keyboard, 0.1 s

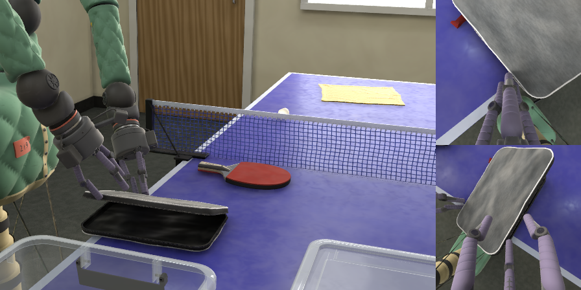R -201 453 1138, 51 84 19, 64 -23 -73, 63. L -166 537 1311, 28 77 -57, -50 -39 -77, 15. Camera 567, 1 31 95, 100 -2 0

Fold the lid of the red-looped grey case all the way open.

R> d3 r14 w13 k1 x1 L> f1 w2
